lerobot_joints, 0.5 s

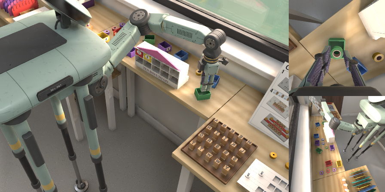R joints -10 112 83 93 67 96 -52, 619 -329 977, 0 0 -100, 55 83 0, 34. Torso joints 613. Base. Camera -265 -789 1862, 51 48 -71, 70 -71 2
{"j1.pos": -10.2, "j2.pos": 112.5, "j3.pos": 82.6, "j4.pos": 92.9, "j5.pos": 66.9, "j6.pos": 95.6, "j7.pos": -51.9, "grip.pos": 28, "t1.pos": 612.6, "forward.pos": 0.0, "left.pos": 0.0, "turn_left.pos": 0.0}

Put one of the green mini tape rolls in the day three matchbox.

{"j1.pos": -10.5, "j2.pos": 111.4, "j3.pos": 83.6, "j4.pos": 94.4, "j5.pos": 67.9, "j6.pos": 94.2, "j7.pos": -52.4, "grip.pos": 27, "t1.pos": 612.7, "forward.pos": 0.0, "left.pos": 0.1, "turn_left.pos": 0.0}
